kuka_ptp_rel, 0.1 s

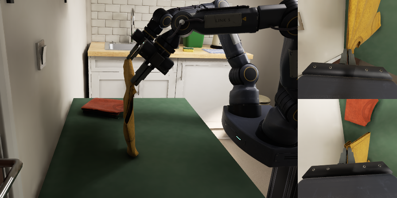R joints -5 23 12 81 -43 49 -59, 620 -189 321, 61 -2 -79, -79 3 -61, 3. L joints -3 24 11 78 -37 47 -69, 634 203 321, 61 -2 -79, -79 3 -61, 3. Torso joints 451. Base. Camera 726 1060 551, -15 -94 -32, -99 14 4

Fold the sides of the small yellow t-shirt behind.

R: PTP_REL {A1 0.15, A2 -0.75, A3 -0.28, A4 2.52, A5 -0.06, A6 -0.52, A7 0.71}
R: GRIP(0.0)
L: PTP_REL {A1 -0.13, A2 -1.03, A3 -0.54, A4 3.24, A5 -0.80, A6 -1.50, A7 1.32}
L: GRIP(0.0)
